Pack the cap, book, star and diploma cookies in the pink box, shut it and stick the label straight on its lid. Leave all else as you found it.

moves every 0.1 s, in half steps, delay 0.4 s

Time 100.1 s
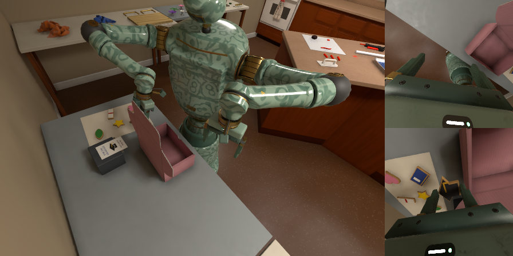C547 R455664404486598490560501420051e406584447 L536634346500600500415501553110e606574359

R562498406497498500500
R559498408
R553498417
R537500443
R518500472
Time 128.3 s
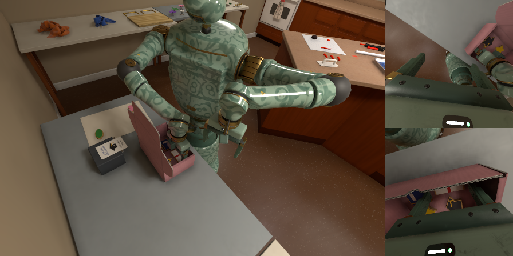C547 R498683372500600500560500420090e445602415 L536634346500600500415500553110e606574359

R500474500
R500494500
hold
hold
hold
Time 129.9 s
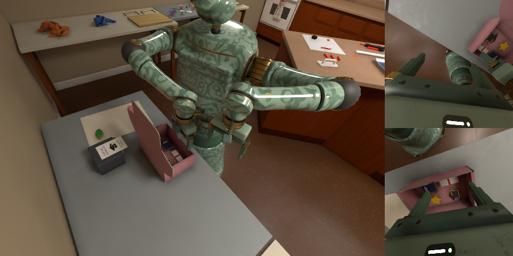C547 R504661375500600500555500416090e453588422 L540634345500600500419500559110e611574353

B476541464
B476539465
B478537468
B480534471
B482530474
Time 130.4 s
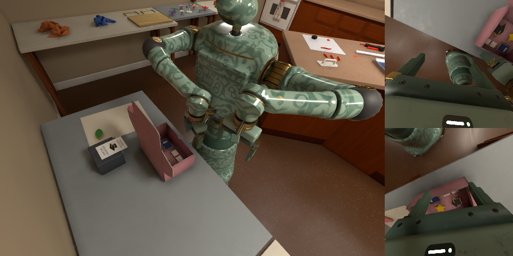C547 R516661378500600500543500410090e471588432 L547634344500600500427500568110e619574343

B485525478
B488520482
B491514487
B495508492
hold
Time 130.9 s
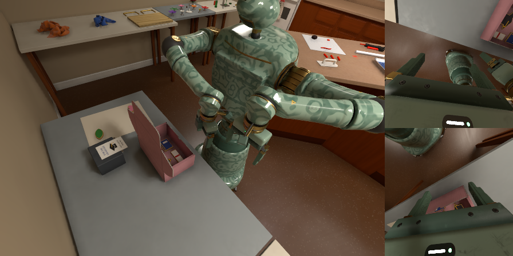C547 R527661379500600500533500406090e488588438 L555634342500600500435500576110e626574333

hold
hold
hold
hold
R475490510497484501495 L482498500501512503493
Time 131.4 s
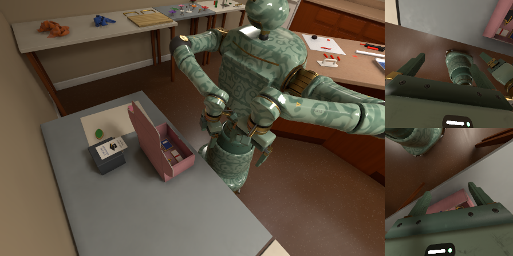C547 R531661379500600500529500404090e494588440 L557634341500600500439500579110e627574329

R449480522495470502491 L462498499500526504486
R436476526495464502500 L451498500499532506500
R438476527495464502495 L453498501499530506493
R440474526496462503500 L454496498501530507500
R438474525496462503496 L454496498501530507493
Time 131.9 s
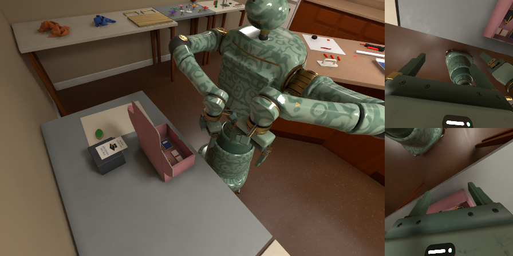C547 R529661380500600500533500406085e493588441 L555634341499600500441500581103e626575329

R438476525495462502500 L453498499499532506500
R438476527495462502496 L453498499499532506493
R438476525495464502500 L453498499501530507500
R441476524496464503495 L455498500501530507493
R441476524496464503500 L456498498499530506500
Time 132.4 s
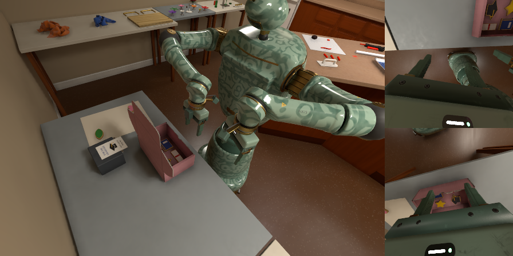C547 R512654386499600494562496422072e481588454 L543633341495600502466497594082e617576328

R440476526495464502496 L454496498499530506493
R438476525495462502500 L453496499499530506500
R440476526496462503496 L454498502501530507493
R441476524495464502500 L455498500501530507500
R440474526495464502495 L456498498501532507494
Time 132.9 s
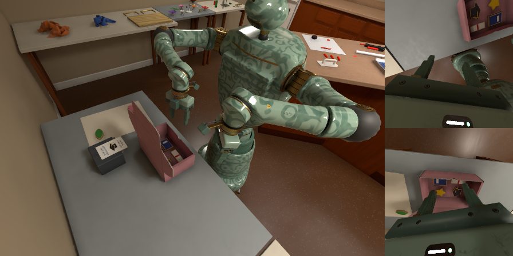C547 R496648393500599489585494447063e473590468 L531633340490599504494495600068e608578328

R440476526495464502500 L456496498499532506500
R440476526495462502496 L456496498499530506495
R440476526496462503500 L455498496499530506500
R441474524495462502496 L456500494501530507500
R440476522494464504500 L457498492501530507500
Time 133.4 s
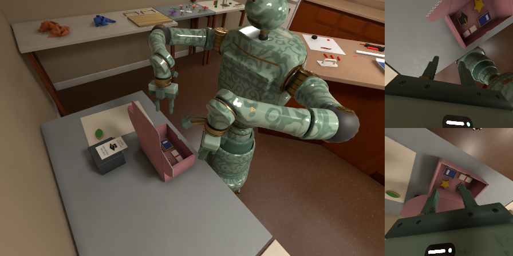C547 R480642399503599484597493479050e469593480 L518633340487599509522495597048e598581330

R443478516494464504500 L461498489499530506497
R444482506495462502500 L460498487499530506500
R446486491495462502500 L460498482499530506500
R448490474496464504500 L461500481499530506500
R452494463496464504497 L460498482501530507500
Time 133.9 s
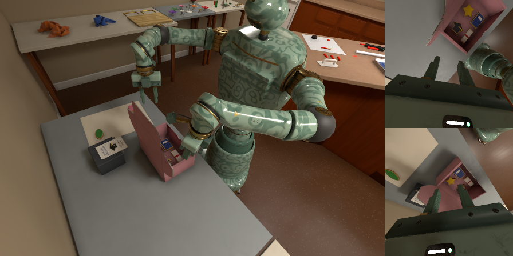C547 R464635406508598480599495513042e468595487 L507632338485598513549496587043e587585333

R455498455494464504497 L461498483501530507500
R460498455494468504500 L466500483499526506500
R475500470496480503500 L478500489498518504500
R489498486499490502500 L491498496
L500496500499502502500
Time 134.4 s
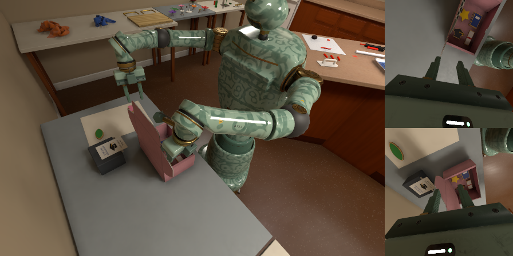C547 R449632402513597479589498545040e469596478 L496632334484597518571498570040e574589339

hold
hold
hold
hold
hold
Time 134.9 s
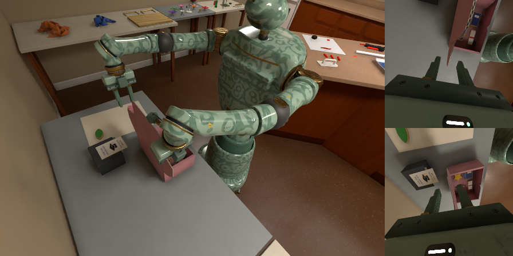C547 R443632396516596479580500560039e474595466 L491632331484597521581500559040e566590346

hold
hold
L501498503
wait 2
L502498501
hold
R506510496499502502488 L505510498500498500488
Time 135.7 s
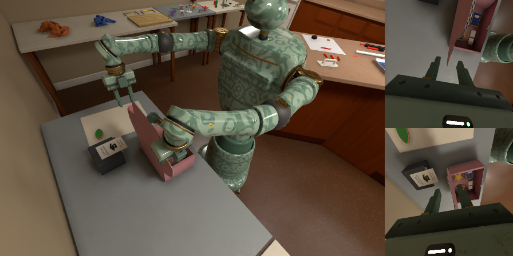C547 R443632396515597479580500560039e474595466 L491632331484597521580500559040e566590346

R516528490 L513532497499492502500
R518540486500504500489 L513546500499492502481
R516542486500502500500 L505544503500496500500
R509532491 L497532505e500510500
R504518497 L497518505
R502506501 L501506503
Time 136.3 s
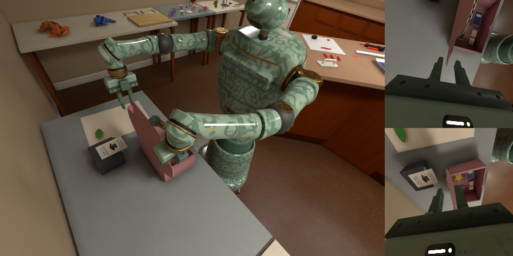C547 R445636394514597479581501559016e473597467 L492636331483597520578501562017e569592343

R503500499
hold
hold
R501498503500500500484 L500500500500500500484
hold
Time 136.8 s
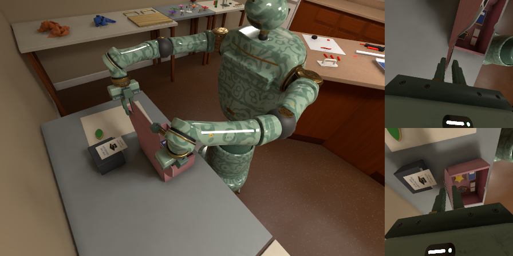C547 R446642393514597478582501558016e473602467 L492643332483597520578501563016e571595341

hold
R500498500
L502498501
hold
hold
